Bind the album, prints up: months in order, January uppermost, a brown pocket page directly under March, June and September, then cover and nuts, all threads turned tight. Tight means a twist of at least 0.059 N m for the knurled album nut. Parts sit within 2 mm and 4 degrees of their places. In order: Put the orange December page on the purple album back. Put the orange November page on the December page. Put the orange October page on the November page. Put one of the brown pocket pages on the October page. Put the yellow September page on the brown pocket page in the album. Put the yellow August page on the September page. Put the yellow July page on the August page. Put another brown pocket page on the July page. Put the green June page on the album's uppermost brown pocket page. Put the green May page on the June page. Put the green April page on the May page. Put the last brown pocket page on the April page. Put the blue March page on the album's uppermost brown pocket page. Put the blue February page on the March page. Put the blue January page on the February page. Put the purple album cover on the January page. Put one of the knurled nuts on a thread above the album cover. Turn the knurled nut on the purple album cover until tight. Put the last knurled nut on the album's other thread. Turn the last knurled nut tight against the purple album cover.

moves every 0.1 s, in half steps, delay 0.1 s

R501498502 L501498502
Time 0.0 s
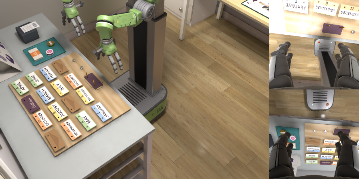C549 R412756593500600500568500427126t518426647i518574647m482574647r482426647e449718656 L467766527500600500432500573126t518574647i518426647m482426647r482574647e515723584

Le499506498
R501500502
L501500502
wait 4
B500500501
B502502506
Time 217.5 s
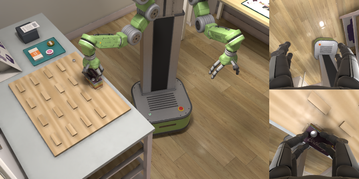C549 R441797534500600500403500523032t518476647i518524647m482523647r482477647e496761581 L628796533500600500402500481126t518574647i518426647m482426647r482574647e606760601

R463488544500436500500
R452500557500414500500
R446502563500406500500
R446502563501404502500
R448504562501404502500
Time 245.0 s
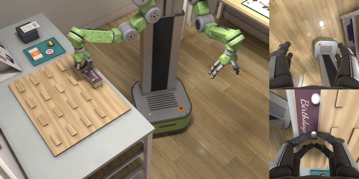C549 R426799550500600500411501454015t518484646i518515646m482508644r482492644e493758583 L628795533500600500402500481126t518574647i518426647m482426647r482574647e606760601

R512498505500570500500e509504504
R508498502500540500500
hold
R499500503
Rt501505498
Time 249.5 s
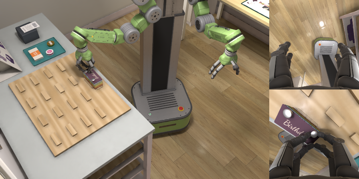C549 R429799550501600500402501521018t518484647i518517647m482507644r482492644e494761583 L628795533500600500402500481126t518574647i518426647m482426647r482574647e606760601

Rt501491500i500507500m500512501r500488501
Rt501487500i500512500m500519502r500481502
Rt501484500i500516499m500524502r500477502
Rt500483500i500518499m500523501r500477501
Rt500489500m500517501
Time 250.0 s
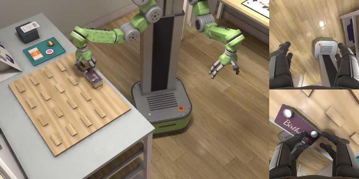C549 R429799550501600500402501521052t519465647i518533647m482531646r482469647e494761583 L628795533500600500402500481126t518574647i518426647m482426647r482574647e606760601

Ri500508500r500490500
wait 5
R501498502
hold
hold
R501488502
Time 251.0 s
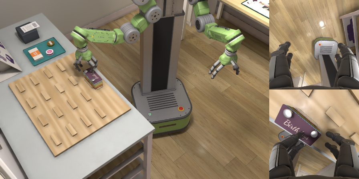C549 R429799550501600500402501521065t518460647i518541647m482540647r482460647e494761583 L628795533500600500402500481126t518574647i518426647m482426647r482574647e606760601

R501470502
R508454507499500503500
R522444518496500505500
R536448530495500507500
R551462540495500507500
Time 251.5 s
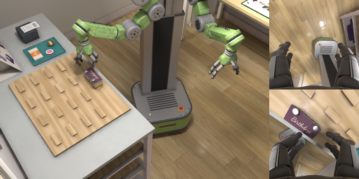C549 R432788553498600498402498521065t518460647i518541647m482540647r482460647e496756584 L628795533500600500402500481126t518574647i518426647m482426647r482574647e606760601

R559472547493500508500
R560474548493500508500e578494536
R554478543494502506500e570488529
R542484533498500504500
R526492522498500501500
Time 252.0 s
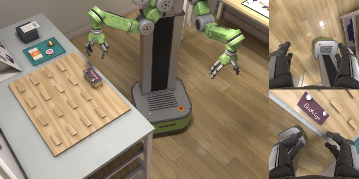C549 R448780564489599492403491522065t518460647i518541647m482540647r482460647e518754594 L628796533500600500402500481126t518574647i518426647m482426647r482574647e606760601

R510498510
hold
hold
hold
hold
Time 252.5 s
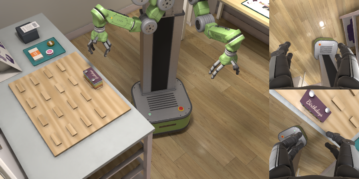C549 R449780566489599492403491522065t518460647i518541647m482540647r482460647e520753594 L628795533500600500402500481126t518574647i518426647m482426647r482574647e606760601

R501498502
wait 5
R498502501
hold
hold
hold
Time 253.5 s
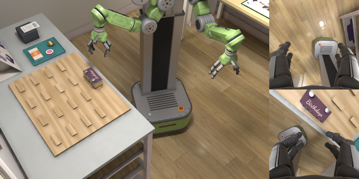C549 R449780566489599492403491522065t518460647i518541647m482540647r482460647e520753594 L628795533500600500402500481126t518574647i518426647m482426647r482574647e606760601

hold
hold
hold
hold
hold
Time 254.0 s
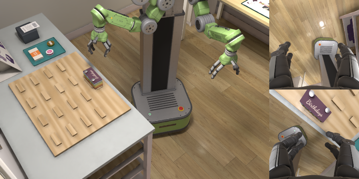C549 R449780566489599492403491522065t518460647i518541647m482540647r482460647e520753594 L628795533500600500402500481126t518574647i518426647m482426647r482574647e606760601

hold
hold
hold
hold
hold
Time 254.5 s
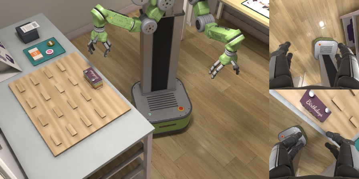C549 R449780566489599492403491522065t518460647i518541647m482540647r482460647e520753594 L628795533500600500402500481126t518574647i518426647m482426647r482574647e606760601

done
